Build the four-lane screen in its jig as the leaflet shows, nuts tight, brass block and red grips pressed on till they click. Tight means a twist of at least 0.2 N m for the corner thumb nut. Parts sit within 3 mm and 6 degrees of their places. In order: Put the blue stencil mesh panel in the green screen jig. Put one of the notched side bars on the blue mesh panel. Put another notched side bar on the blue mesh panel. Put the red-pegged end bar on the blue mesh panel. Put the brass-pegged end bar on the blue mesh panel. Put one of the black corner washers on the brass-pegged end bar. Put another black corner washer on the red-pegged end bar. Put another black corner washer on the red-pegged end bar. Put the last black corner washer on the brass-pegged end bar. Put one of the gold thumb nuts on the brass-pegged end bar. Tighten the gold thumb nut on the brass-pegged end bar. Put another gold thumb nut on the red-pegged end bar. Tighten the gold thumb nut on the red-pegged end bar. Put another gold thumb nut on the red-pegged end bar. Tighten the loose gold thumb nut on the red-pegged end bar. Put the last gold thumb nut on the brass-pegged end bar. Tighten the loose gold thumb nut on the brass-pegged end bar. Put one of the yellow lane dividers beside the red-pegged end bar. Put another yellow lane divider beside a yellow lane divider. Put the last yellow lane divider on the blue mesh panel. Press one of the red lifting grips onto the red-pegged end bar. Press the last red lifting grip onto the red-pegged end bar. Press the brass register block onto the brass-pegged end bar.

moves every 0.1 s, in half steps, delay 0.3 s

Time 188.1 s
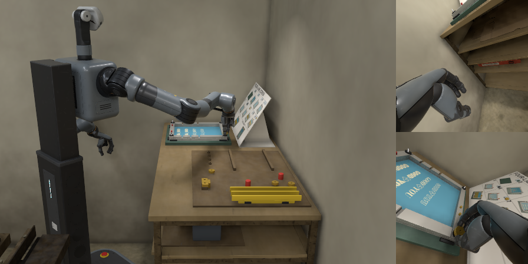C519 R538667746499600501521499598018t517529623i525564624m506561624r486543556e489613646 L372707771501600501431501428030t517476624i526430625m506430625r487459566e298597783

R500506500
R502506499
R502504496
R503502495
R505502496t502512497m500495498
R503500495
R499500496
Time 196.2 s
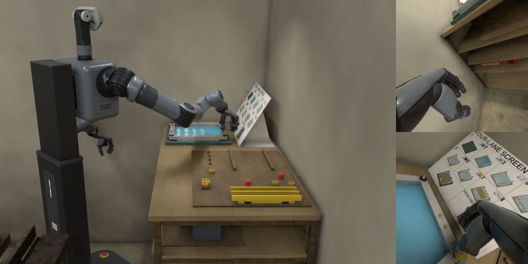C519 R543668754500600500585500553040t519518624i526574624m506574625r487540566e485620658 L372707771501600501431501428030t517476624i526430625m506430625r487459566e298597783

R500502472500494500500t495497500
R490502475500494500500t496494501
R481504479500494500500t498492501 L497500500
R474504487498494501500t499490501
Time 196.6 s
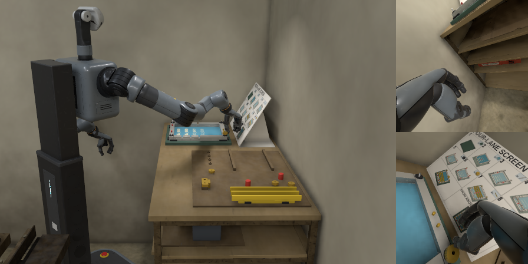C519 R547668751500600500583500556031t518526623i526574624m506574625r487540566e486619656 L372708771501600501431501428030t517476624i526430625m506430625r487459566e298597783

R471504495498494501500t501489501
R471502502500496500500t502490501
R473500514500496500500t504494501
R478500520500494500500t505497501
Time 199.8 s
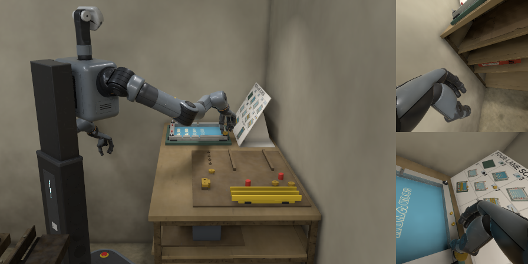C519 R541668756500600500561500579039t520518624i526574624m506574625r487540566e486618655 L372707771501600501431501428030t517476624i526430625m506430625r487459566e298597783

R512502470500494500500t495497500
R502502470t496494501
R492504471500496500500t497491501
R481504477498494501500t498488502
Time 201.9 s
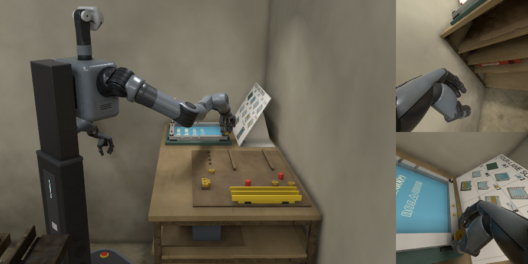C519 R539668748500600500552500585039t517518624i526574624m506574625r487540566e487617647 L372707771501600501431501428030t517476624i526430625m506430625r487459566e298597783

R507500528502506499500
R514500524502508499500
R524500517500508500500t499509499
R529500508500506500500
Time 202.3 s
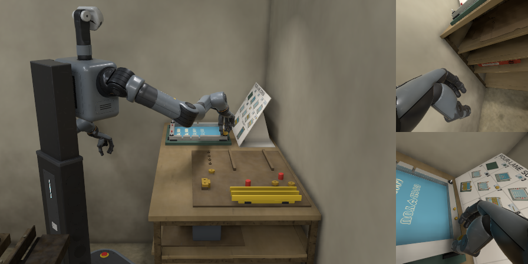C519 R538668752499600500556500583040t517517624i526574624m506574625r487540566e486618650 L372707771501600501430501428030t517476624i526430625m506430625r487459566e298597783

R528502496500506500500t498503499
R524500489500506500500t498499499
R521500481499506498500t497496500
R514500476500508500500t498494500e504496482
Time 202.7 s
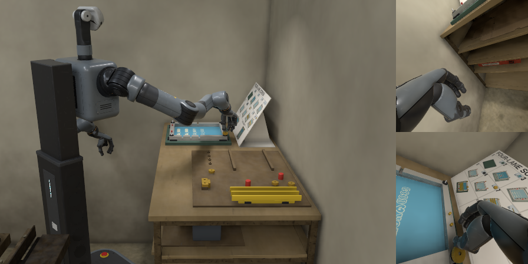C519 R542668756499600500560500580030t518527623i526574624m506574625r487540566e486618656 L372708771501600501431501428030t517476624i526430625m506430625r487459566e298597783

R504502473500508500500t498492501e503498475
R496504475500506500500t498491501
R487504477500506500500t499489502
R479504481500506500500t500487502
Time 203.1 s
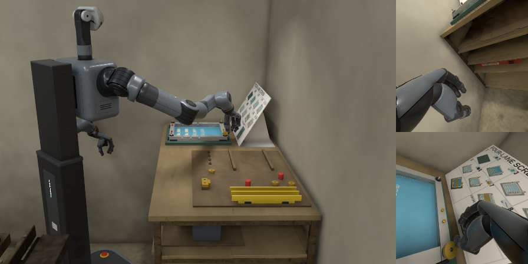C519 R546668752499600500565500576030t517528622i526574624m506574625r487540566e487617655 L372708771501600501431501428030t517476624i526430625m506430625r487459566e298597783

R473502488500506500500t501487502
R472502497500506500500t502490501
R475500507500506500500t504495500
R480500516500506500500t502501500
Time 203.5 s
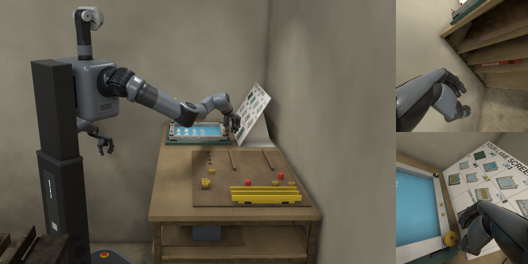C519 R544668747500600500568500573037t514520623i526574624m506574625r487540566e487618649 L372707771501600501430501428030t517476624i526430625m506430625r487459566e298597783

R486502521500506500500t501505500
R493500521500508500500t500506500
R503500520500508500500t501508499
R513500520500506500500t501508499
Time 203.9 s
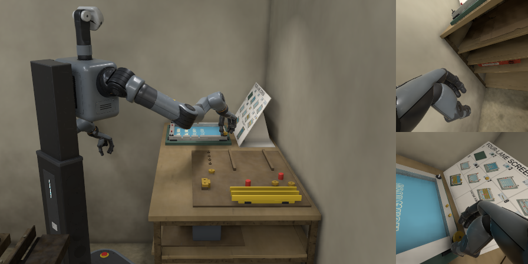C519 R539668749500600500572500570044t517513624i526574624m506574625r487540566e486619648 L372708771501600501430501428030t517476624i526430625m506430625r487459566e298597783

R518500516500506500500t500508499
R523500510500506500500t499508499
R528500500500506500500
R529500492500508500500
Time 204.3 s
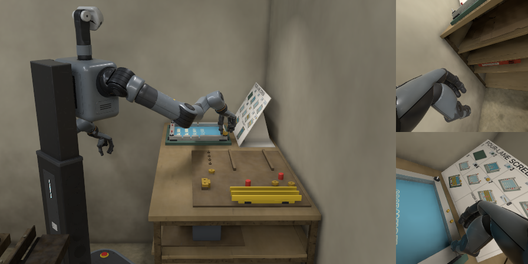C519 R540669754500600500575500566041t518516624i526574624m506574625r487540566e485620654 L372707771501600501431501428030t517476624i526430625m506430625r487459566e298597783

R526500482499508498500t496503500
R520502474499506498500t496500500 L502498499
R511502468500506500500t496497500
R502502468500506500500t496494501
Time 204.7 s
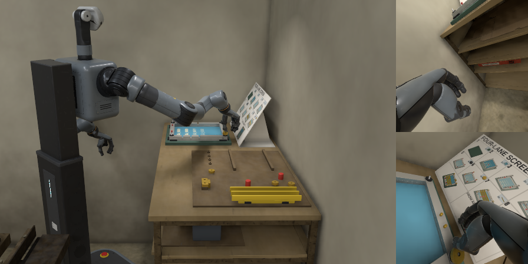C519 R546668754500600500579500561032t519525623i526574624m506574625r487540566e485619658 L372708771501600501431501428030t517476624i526430625m506430625r487459566e298597783

R493504472500506500500t497492501
R483504478500506500500t497490501 L499500498
R482490481t499488501
R488474484t501488501e507488477
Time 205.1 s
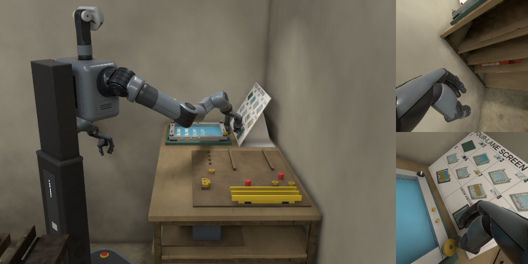C519 R547668749500600500582500557029t516528622i526574624m506574625r487540566e486619654 L372707771501600501431501428030t517476624i526430625m506430625r487459566e298597783

R491476492500474500500t502492501
R489490499498440501500t502500501
R487498500498424501500t502504500 L500500500
R490498497500420500500
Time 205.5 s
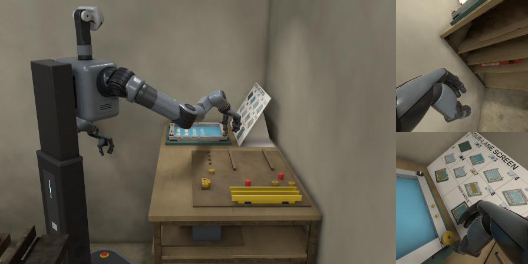C519 R545665745500600501582499558041t514516623i526574624m506574625r487540566e486619649 L372707771501600501430501428030t517476624i526430625m506430625r487459566e298597783

R492498499501420502500
R488498502501420502500
R487498503501420502500
R488498504501420502500
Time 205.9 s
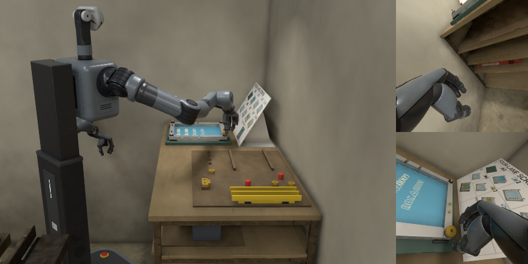C519 R542664745500600499531501595038t517519624i526574624m506574625r487540566e489612646 L372707771501600501430501428030t517476624i526430625m506430625r487459566e298597783

R488498504501418502500
R487500503500420500500
R491498502500446500500
hold
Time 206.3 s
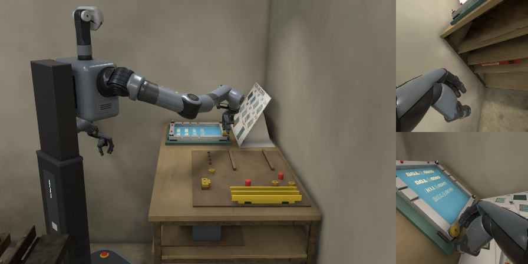C519 R540664745500600500479500598038t517519624i526574624m506574625r487540566e490610653 L372707771501600501431501428030t517476624i526430625m506430625r487459566e298597783

R497498500
hold
hold
hold
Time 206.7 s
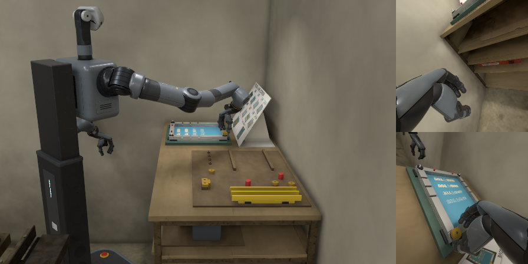C519 R538664746500600500450500587038t517519624i526574624m506574625r487540566e489606667 L372708771501600501431501428030t517476624i526430625m506430625r487459566e298597783

hold
R500500500
Rt500501500m500498500
R502514499t500505500i500496500m500495500
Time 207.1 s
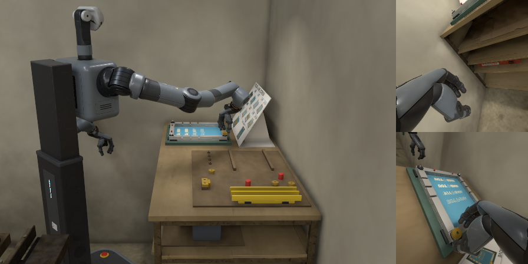C519 R538664746500600500450500587038t517519624i526574624m506574625r487540566e489606667 L372708771501600501431501428030t517476624i526430625m506430625r487459566e298597783

R500530500m500495500
R498526501t500505500i500496500m500495500
R500510500t500504500i500496500m500495500
Rt500504500i500496500m500495500
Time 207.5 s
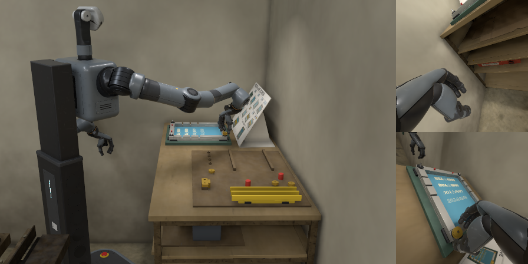C519 R538666745500600500450500587033t517521624i526572624m506571625r487540566e489606667 L372707771501600501431501428030t517476624i526430625m506430625r487459566e298597783

Rt500504500i500496500m500495500
Rt500504500i500496500m500494500
Rt500504500i500498500m500500499
R502500499500518500500t501508498i500497499m500495498
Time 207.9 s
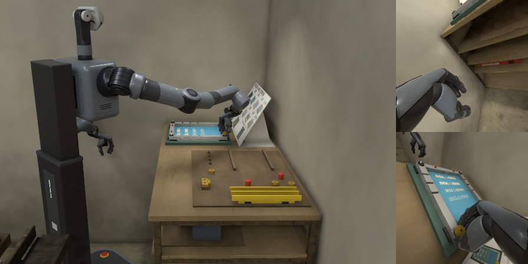C519 R538669746500600500450500587022t517527624i525567624m506565625r487540566e489607668 L372707771501600501431501428030t517476624i526430625m506430625r487459566e298597783

R502500499500540500500t502519494i499492498m500490496r500500497
R500500497500562500500t502524492i499489497m500488495
R499500498500580500500t502519494i499490497m500491496r500500497
R497500500500586500500t503522492i499487496m500489495r500500497
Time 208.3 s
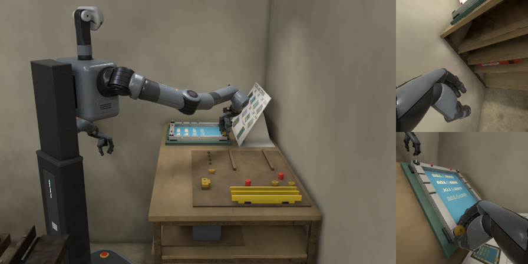C519 R538669746500600499459500591019t517529624i525566624m506563625r487540566e489608666 L372708771501600501431501428030t517476624i526430625m506430625r487459566e298597783

R497500500502586499500t503525491i499485496m500488495r500500497
R497500500502586499500t504528489i499484495m500486494r500500497
R497498502503588500500r500500497
R497500502500590500500m500487494
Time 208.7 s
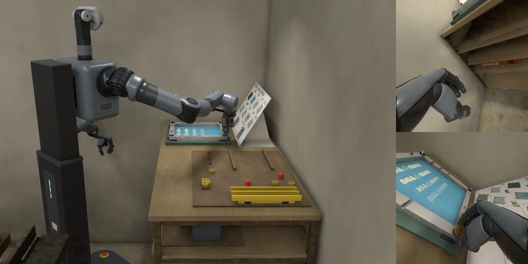C519 R538669745500600499516501599017t516530623i525566624m506562624r487540562e489613649 L372707771501600501431501428030t517476624i526430625m506430625r487459566e298597783

R498500504500590500500r500501498e486530527
R498498504499590498500 L500500500
R498498504499590498500
R501500504500590500500r500501499
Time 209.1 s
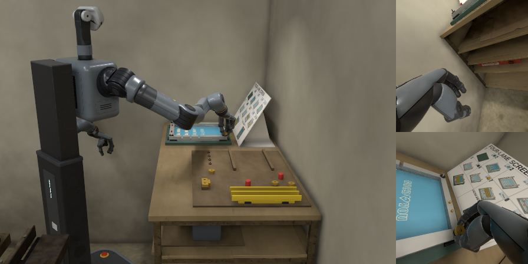C519 R538669745499600500574500568016t516530623i525565625m506561624r487540559e486619644 L372707771501600501430501428030t517476624i526430625m506430625r487459566e298597783

R501498504500590500500
R500498503497590500500
R500500503497588500500t505528489r500501499e479492596
R498498501497562500500
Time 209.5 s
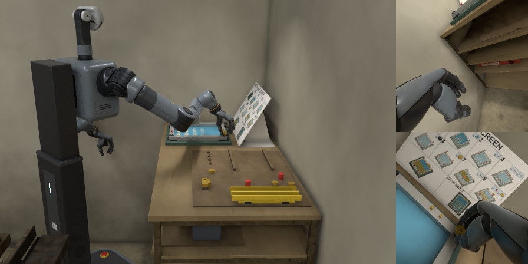C519 R538669746499600502600500507016t516530623i525565624m506561624r487542558e482624655 L372707771501600501431501428030t517476624i526430625m506430625r487459566e298597783

R498498501497528500500
hold
hold
R500498500498522501500t505524492i499487496m500489496
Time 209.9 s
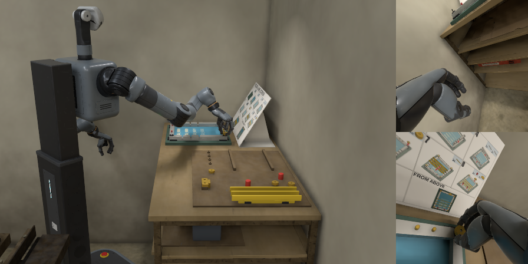C519 R537669746500600501590500456016t515530623i525565624m506562624r486543557e478624672 L372708771501600501431501428030t517476624i526430625m506430625r487459566e298597783

R500498500498548501500t505520494i499489497m500491497
R501500502498564501500
R501500502500572500500t504522492i499489496m500490496e474450590
R501500502499558498500t505525491i499488496m500489495
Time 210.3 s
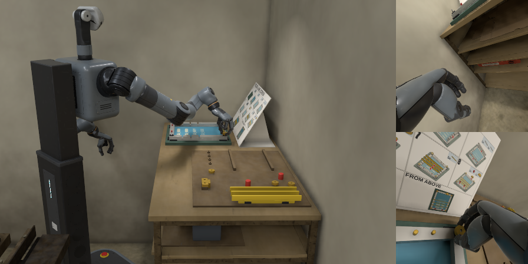C519 R537669746500600501583500445017t516530623i525565624m506562625r486543556e477624676 L372707771501600501431501428030t517476624i526430625m506430625r487459566e298597783

R500500500499528498500t505527489i499486495m500488494
Rt505528489i499485495m500487494
R502498499
Rt504521492i499488496m500490496
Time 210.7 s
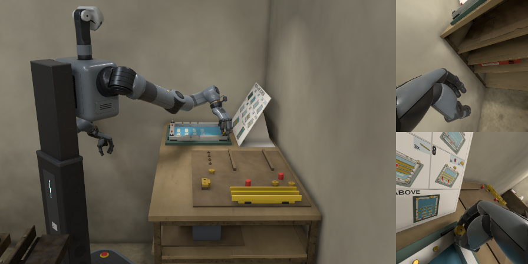C519 R537669746500600500551500414017t516530623i525565624m506562625r486543556e472615693 L372707771501600501431501428030t517476624i526430625m506430625r487459566e298597783

Rt502511497i499494498m500495498
Rt500501500i500500501m500499500
R502496499t500499500i500501500m500501500
Ri500502500m500502500
Rt500499499i500502499m500502499
Rt500499500i500503500m500503500
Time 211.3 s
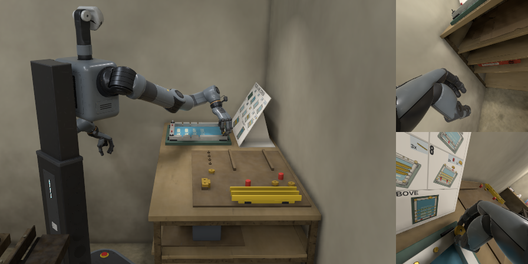C519 R537669746500600500551500414018t516529624i525565625m506562625r486543556e471614694 L372707771501600501431501428030t517476624i526430625m506430625r487459566e298597783

R500500500t501496500i500504500m500507500r500499504
Rt501496500i500502500r500499505
R498502501501480502500t501498500m500504500r500499505
R500502500501446502500r500499505e519552431
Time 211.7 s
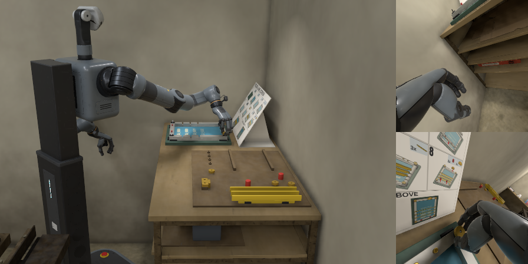C519 R538669746501600500551500414025t516526623i525569624m506565625r486543556e471614694 L372707771501600501431501428030t517476624i526430625m506430625r487459566e298597783

R500502497500420500500r500499505
R499500496500408500500m500499500r500499504
R499500496500400500500
R499500498500396500500r500500501e530512387
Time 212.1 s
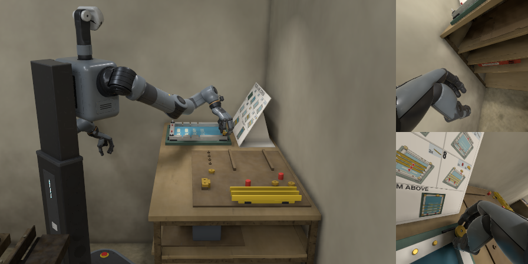C519 R538669746500600500572500431031t517523623i526570624m506571625r487541563e473619687 L372708771501600500431501428030t517476624i526430625m506430625r487459566e298597783

R499500498501396502500
R499500498501396502500
R500500497501396502500
R502500499501396502500e523464436
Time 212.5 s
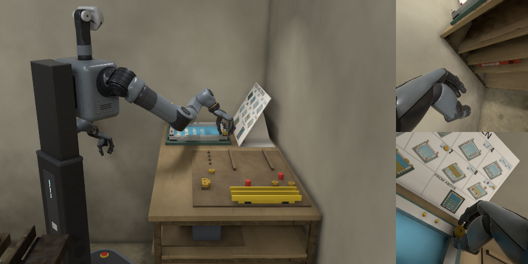C519 R538669746500600500600500509030t517523624i526570624m506570625r487540566e481626658 L372707771501600501430501428030t517476624i526430625m506430625r487459566e298597783

R502500499501398502500
R503498500504404502500
R506498501502408503500
R504498499501410502500
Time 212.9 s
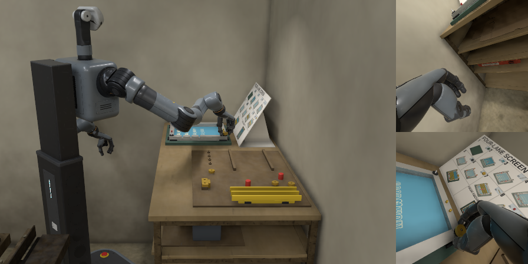C519 R537669745500600499571501570030t517523624i526570624m506570625r487540566e484622647 L372707771501600501430501428030t517476624i526430625m506430625r487459566e298597783

R506496501501412502500
R504496502501412502500
R502496503501414502500
R500498503501422502500
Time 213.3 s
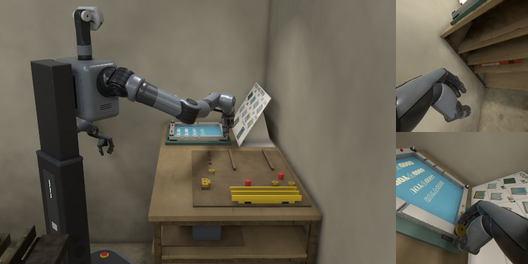C519 R538669745501600499510501600030t517523624i526570624m506570625r487540566e489613646 L372707771501600501431501428030t517476624i526430625m506430625r487459566e298597783

R497498502500452503500
hold
R499498498500498500500
R500498497500500500500
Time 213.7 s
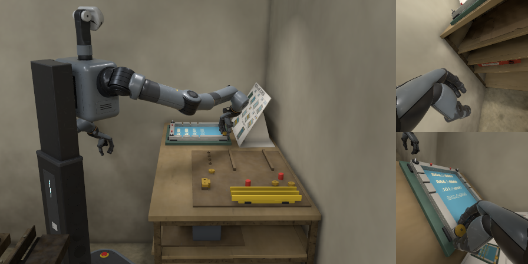C519 R538669746500600500452500588030t517523624i526570624m506570625r487540566e489608664 L372707771501600501431501428030t517476624i526430625m506430625r487459566e298597783

hold
hold
hold
Rt500505500i500496500m500494500
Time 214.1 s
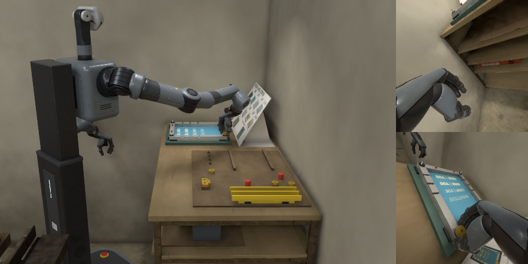C519 R538668745500600500450500586030t517523624i526570624m506570625r487540566e489607668 L372707771501600501431501428030t517476624i526430625m506430625r487459566e298597783

R502498499
Ri500496500m500494500
R502502499t500504500i500496500m500499499
Ri500501500m500500499
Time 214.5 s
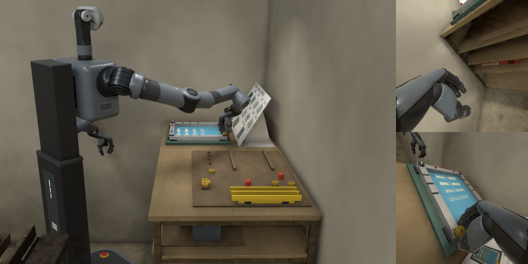C519 R538668746500600500450500586024t517527624i525567624m506567625r487540566e489607669 L372707771501600501431501428030t517476624i526430625m506430625r487459566e298597783

R502502499500504500500t500499500i500499500m500498499
R502502499500522500500t501509498i500494499m500492498r500500499
R502500499500544500500t502520493i499488496m500487495r500500497
R500500497500566500500t503528489i499484495m500485494
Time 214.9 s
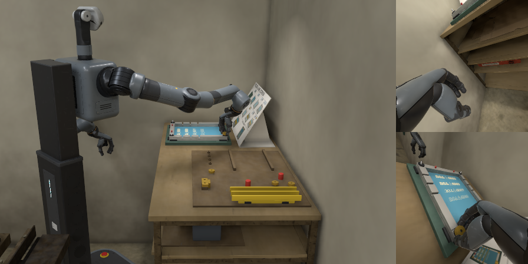C519 R538669746500600500451500587021t517529624i525567625m506567625r487540566e489607669 L372707771501600501431501428030t517476624i526430625m506430625r487459566e298597783

R500500497500580500500r500500497
R499500498502586499500i499484495r500500497
R499500498502588499500
R498500501502588499500r500500497
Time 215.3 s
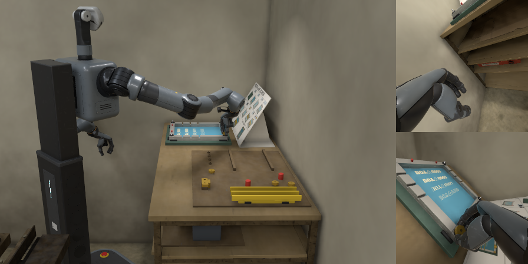C519 R538669746499600499486501599016t517532623i525566624m506563624r487540564e489611657 L372707771501600501431501428030t517476624i526430625m506430625r487459566e298597783

R498498501502582499500
R498498501502550499500r500501497
R501498502502518499500
hold
